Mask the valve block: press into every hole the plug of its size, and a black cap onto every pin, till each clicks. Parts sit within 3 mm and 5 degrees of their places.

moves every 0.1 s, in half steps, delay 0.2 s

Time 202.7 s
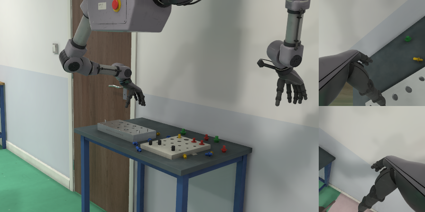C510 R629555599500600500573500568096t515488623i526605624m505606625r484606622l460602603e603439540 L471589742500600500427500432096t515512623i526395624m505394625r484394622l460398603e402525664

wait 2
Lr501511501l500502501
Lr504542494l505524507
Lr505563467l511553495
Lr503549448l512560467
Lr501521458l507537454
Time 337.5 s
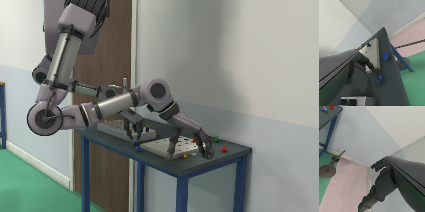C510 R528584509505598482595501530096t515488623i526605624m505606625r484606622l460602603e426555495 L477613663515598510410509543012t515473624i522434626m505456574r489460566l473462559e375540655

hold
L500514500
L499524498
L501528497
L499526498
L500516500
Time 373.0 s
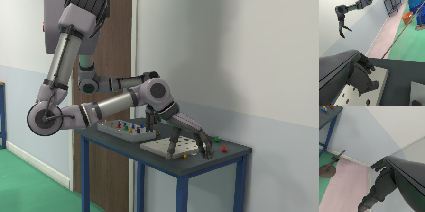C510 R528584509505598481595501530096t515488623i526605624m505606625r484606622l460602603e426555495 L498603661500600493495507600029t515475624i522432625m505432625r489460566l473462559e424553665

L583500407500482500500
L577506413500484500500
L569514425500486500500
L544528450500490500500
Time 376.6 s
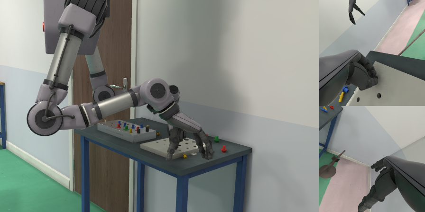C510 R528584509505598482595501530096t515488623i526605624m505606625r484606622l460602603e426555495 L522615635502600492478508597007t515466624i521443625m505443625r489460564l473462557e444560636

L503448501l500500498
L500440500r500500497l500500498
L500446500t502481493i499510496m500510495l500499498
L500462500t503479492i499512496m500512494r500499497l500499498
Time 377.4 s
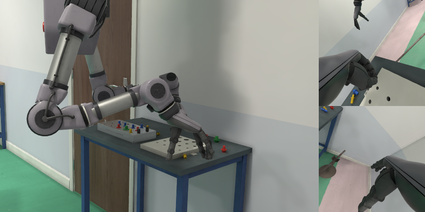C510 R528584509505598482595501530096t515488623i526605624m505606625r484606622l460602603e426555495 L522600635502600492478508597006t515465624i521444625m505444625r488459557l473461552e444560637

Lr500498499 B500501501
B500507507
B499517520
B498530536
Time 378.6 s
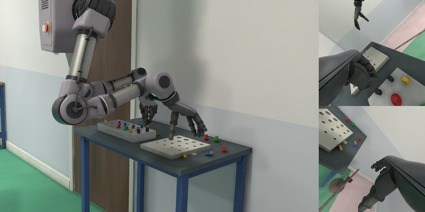C510 R527584580510598484580501559096t515488623i526605624m505606625r484606622l460602603e436556538 L481600698505600493447509585006t515465624i521444625m505444625r488457555l472460551e402560677

B497543551
B498533540
B499520525
hold
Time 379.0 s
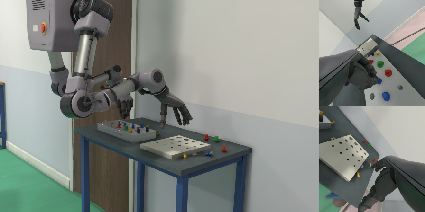C510 R517584617513598486569501572096t515488623i526605624m505606625r484606622l460602603e434556557 L451600725506600494434509574006t515465624i521444625m505444625r488457555l472460551e380560690

hold
hold
hold
hold
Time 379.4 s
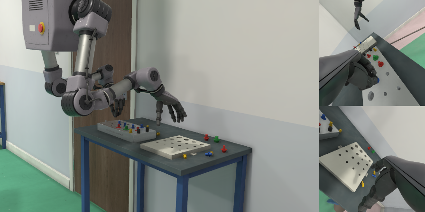C510 R515584622514598486567501574096t515488623i526605624m505606625r484606622l460602603e434555559 L446600728506600494432509572006t515465624i521444625m505444625r488457555l472460551e378560690

hold
Lt503482494i499510496
hold
hold
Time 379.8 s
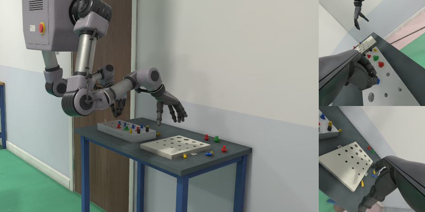C510 R515584622514598487567501574096t515488623i526605624m505606625r484606622l460602603e434555559 L446600728506600494432508572006t515465624i521444625m505444625r488457555l472460551e378560690

hold
L483502514500492500500
L461506528500482500500
L437510543500472500500t503481492i499510495m500509495
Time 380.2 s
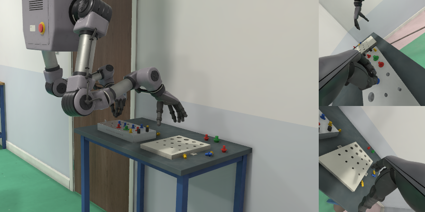C510 R515584622514598487567501574096t515488623i526605624m505606625r484606622l460602603e434555559 L445600729506600494430509571006t515466624i521444625m505444625r488457555l472460551e376560691

L429512548500468500500t503482494i499510496m500509496
L441516542500474500500t503481493i499510496
L465518527500484500500t503478492i499512495m500510495
L484514512500492500500t502482494i499510496m500509496
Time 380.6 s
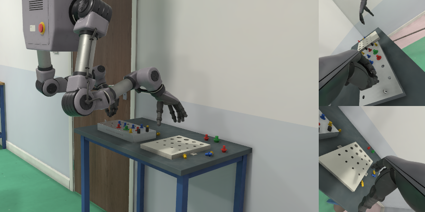C510 R515584623513598487567501574096t515488623i526605624m505606625r484606622l460602603e435555559 L433602737506600495419508557006t516465624i521444625m505444625r488457555l472460551e358558697

hold
hold
hold
hold
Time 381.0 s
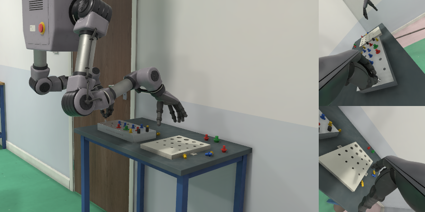C510 R515584623513598487567501574096t515488623i526605624m505606625r484606622l460602603e434555559 L430604740507600496416508553006t516466624i521444625m505444625r488457555l472460551e355558698

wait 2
L501504497
L500510496
L500512496
L499512498
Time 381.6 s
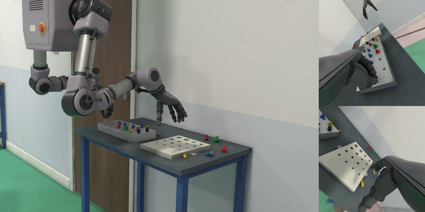C510 R515584623513598487567501574096t515488623i526605624m505606625r484606622l460602603e434555559 L430605739507600496416508553006t516466624i521444625m505444625r488457555l472460551e355558697

L501512502502500499500
L501512502
Lt502481493m500509495
Lt502482493
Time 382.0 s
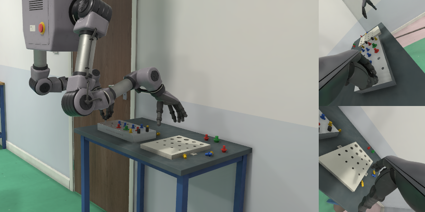C510 R515584623513598487567501574096t515488623i526605624m505606625r484606622l460602603e434555559 L430608739507600496416508553006t516466624i521444625m505444625r488457555l472460551e355558696

hold
Lm500508496
L500502500
L499512498
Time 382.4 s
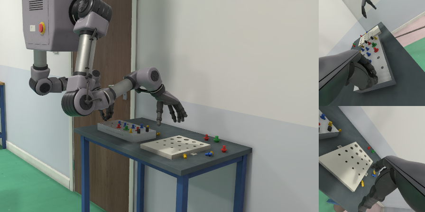C510 R515584623513598487567501574096t515488623i526605624m505606625r484606622l460602603e434555559 L430608739507600496416508553006t516466624i521444625m505444625r488457555l472460551e356558696

L499522498
L498528497
L498524497t502481493m500509495
L497522495t502478492i499512495m500510495
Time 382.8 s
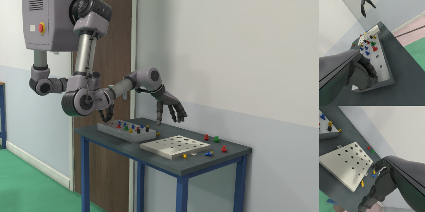C510 R515584623514598487567501574096t515488623i526605624m505606625r484606622l460602603e434555559 L430611740508600497416508553006t516465624i521444625m505445624r488457555l472460551e356558696

Lt502475490m500511495
L498510497t502473489
L498502497
L501494497t503474489
L501488497
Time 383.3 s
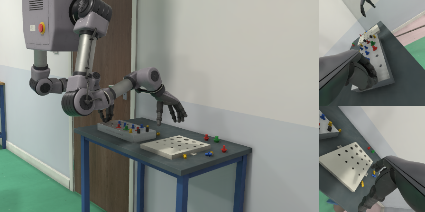C510 R515584623513598487567501574096t515488623i526605624m505606625r484606622l460602603e434555559 L430611740507600497416508553006t515465624i521444625m505444625r488457555l472460551e356559696

L502488499i499513495m500513493
hold
L502490499
hold
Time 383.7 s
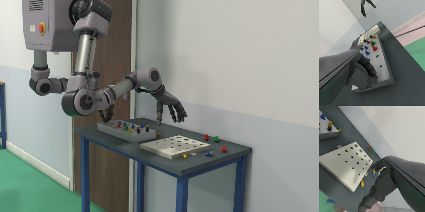C510 R515584623513598487567501574096t515488623i526605624m505606625r484606622l460602603e435556559 L430610739507600496416508553006t515465624i521444625m505444625r488457555l472460551e356559696

Lt503480492i499510496m500510495
Lt501493498i500503499m500503498
L502492499t500501500i500499500m500499500
L502494499
L500496500i500499500
L500498500t500500499m500499500
L500494500t500502500i500497500m500497500
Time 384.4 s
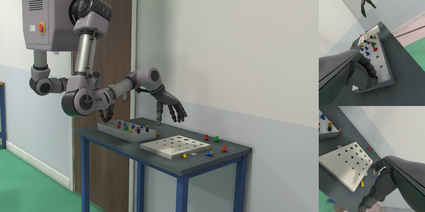C510 R515584623513598487567501574096t515488623i526605624m505606625r484606622l460602603e434555559 L430610739507600496416508553011t515468624i521442625m505442626r488457555l472460551e356558696

L500480500t500506499i501492499m500492499r500501503l500501502
L500466500t500507500i501492500m500492500r500501505l500501504
L500462500t500504500r500501505l500501504
L500468500t500500501m500498500r500501505l500501505
L500482500r500501505l500501504
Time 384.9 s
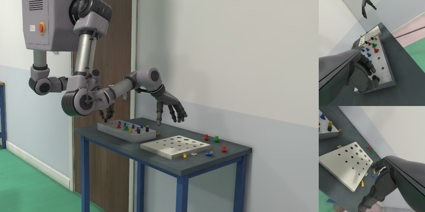C510 R515584623513598487567501574096t515488623i526605624m505606625r484606622l460602603e434555559 L430604739507600496416508553026t515475624i522434625m505434625r488458560l473461555e354558697

Lr500502504l500501503
Lr500501503l500501502
hold
hold
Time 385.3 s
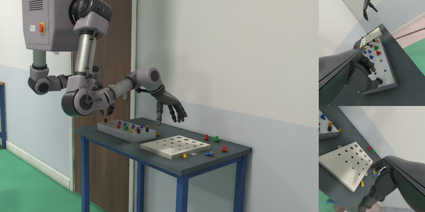C510 R515584623513598487567501574096t515488623i526605624m505606625r484606622l460602603e434555559 L430601739507600496416508553025t515473625i522434625m505433625r489460566l473462559e354558698

B501495498
B504487495
L503500498 B506477491
B509468488
B511459485
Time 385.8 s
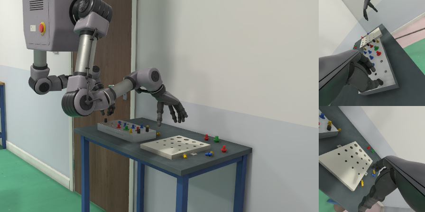C510 R518584620513598487568501574096t515488623i526605624m505606625r484606622l460602603e438555556 L434601737507600496416508554025t515473625i522434625m505433625r489460566l473463559e359558696

B513452482
B514445479
B516439477
B517435475
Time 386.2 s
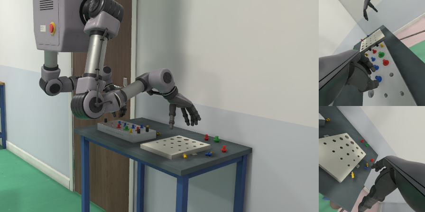C510 R533584605513598486571501570096t515488623i526605624m505606625r484606622l460602603e451555543 L455601726507600496419508558025t515473625i522434625m505433625r489460566l473463559e379558687

B517433474
B518431474
B518430474
B518431474
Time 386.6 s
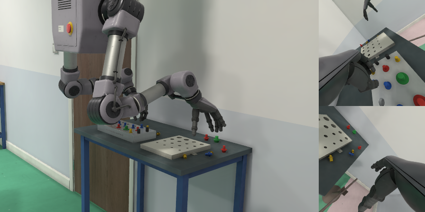C510 R555584579512598485576501565096t515488623i526605624m505606625r484606622l460602603e469555524 L486601706507600495423508564025t515473625i522434625m505433625r489460566l473463559e408558672

B517434474
B516438476
B514444479
B513450481
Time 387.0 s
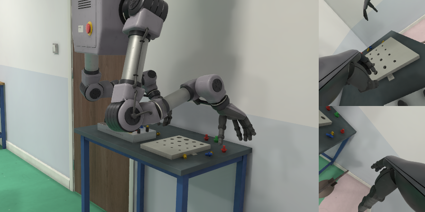C510 R576584551511598484581501559096t515488623i526605624m505606625r484606622l460602603e485555503 L516601683506600495428508569025t515473625i522434625m505433625r489460566l473463559e436558656

B512457484
B510465487
B507475490
B504484493
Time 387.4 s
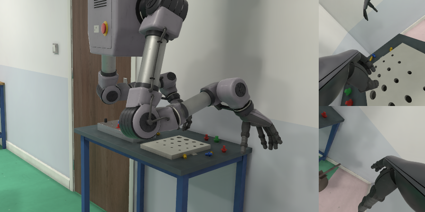C510 R589584531510598484584501555096t515488623i526605624m505606625r484606622l460602603e495555489 L537601665506600494432508573025t515473625i522434625m505433625r489460566l473463559e453558644

B502493497
hold
hold
hold
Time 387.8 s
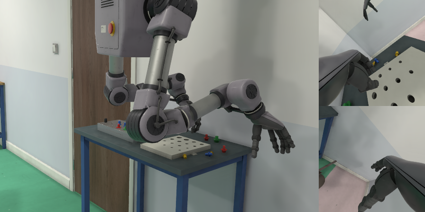C510 R592584525509598484584501554096t515488623i526605624m505606625r484606622l460602603e497555485 L542601660506600494433508574025t515473625i522434625m505433625r489460566l473463559e457558641

hold
L520504494500504500500
L544508491501508502500
L574512481501512502500
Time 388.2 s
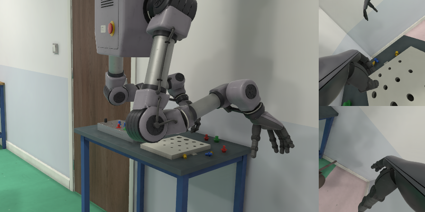C510 R592584525509598484584501554096t515488623i526605624m505606625r484606622l460602603e497555485 L542602660506600495433508574025t515473625i522434625m505433625r489460566l473463559e459558640

L592516477501516502500
L604518474501518502500
L612520471503520501500
L608518472503520501500
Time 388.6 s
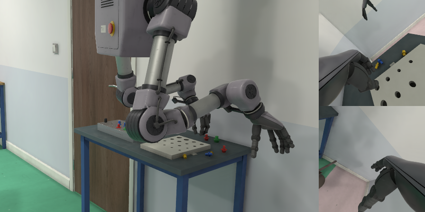C510 R592584525510598483584501554096t515488623i526605624m505606625r484606622l460602603e497555486 L557605656504600494441507580025t515473625i522434625m505433625r489460566l473463559e482558634

L593518474503518501500
L565522482503510501500
L537526491503506501500
L512518497
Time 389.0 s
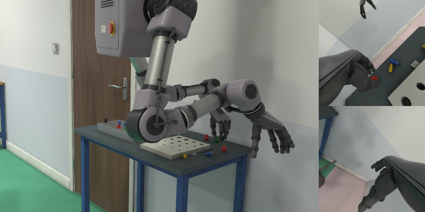C510 R592584525510598483584501554096t515488623i526605624m505606625r484606622l460602603e497555486 L580609650503600495452506588025t515473625i522434625m505433625r489460566l473463559e504549632

hold
hold
hold
hold
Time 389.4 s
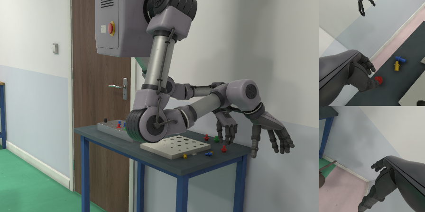C510 R592584525509598484584501554096t515488623i526605624m505606625r484606622l460602603e497555485 L581612650502600495453505588025t515473625i522434625m505433625r489460566l473463559e507548632

hold
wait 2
L498514501
L498524501
L498528501
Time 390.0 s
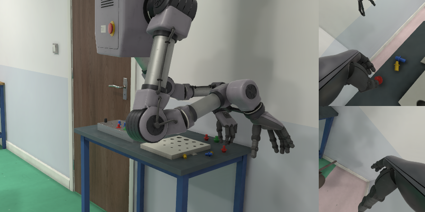C510 R592584525509598484584501554096t515488623i526605624m505606625r484606622l460602603e497555485 L581613650503600495453505588025t515473625i522434625m505433625r489460566l473463559e507548632

L500524500
L500516500
L500506500
hold
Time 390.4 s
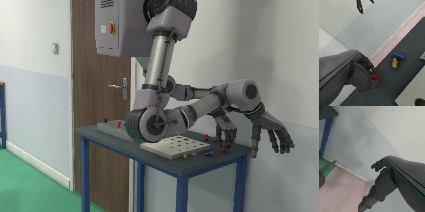C510 R592584525509598484584501554096t515488623i526605624m505606625r484606622l460602603e497555485 L581618650502600495453505588025t515473625i522434625m505433625r489460566l473463559e508547633

hold
Lt500497500i500501500m500501500
Lt500494500i500505500m500505500
Lt500494500
Lt500494500i500505500m500505500
Lt500495500i500505500m500505500
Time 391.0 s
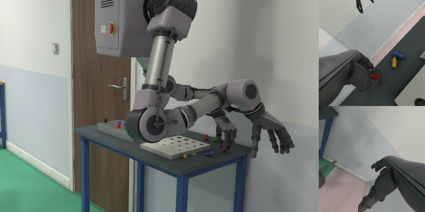C510 R592584525509598484584501554096t515488623i526605624m505606625r484606622l460602603e497555485 L581617650503600495453505588018t515469625i522436625m505436625r489460566l473463559e508547633

Lt500495500i500505500m500505500
Lt500494500i500505500m500505500
Lt500498500i499505500m500505500
Lt500495498i500502499m500502499
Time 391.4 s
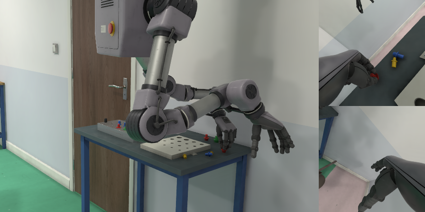C510 R592584525509598484584501554096t515488623i526605624m505606625r484606622l460602603e497555485 L581617650503600495453505588007t515464625i521442626m505442625r489460566l473463559e508547633

Lt501487495i500505497m500505497r500500498l500500498
Lt502479492i499508497m500507496r500500497
Lt502479491i499510496m500509495r500500497l500500497
L500496500t502480492r500500497
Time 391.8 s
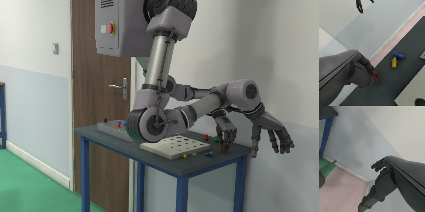C510 R592584525509598484584501554096t515488623i526605624m505606625r484606622l460602603e497555485 L581618650503600495453505588004t515462624i521443625m505443625r489460565l473463558e508547633

L493476504m500510495r500500497l500500498
L483454511500498500500r500500497l500500498
L469434522r500500497l500500498
L452424533498496501500
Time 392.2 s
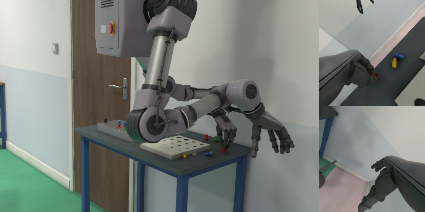C510 R592584525509598484584501554096t515488623i526605624m505606625r484606622l460602603e497555485 L580614651503600496453505588002t515461624i521444625m505443625r489460561l473463556e505549633

L430436547498496501500r500499497l500499498
L409458558498494501500
L397478566498494501500
L392486572498492501500r500499499l500499498
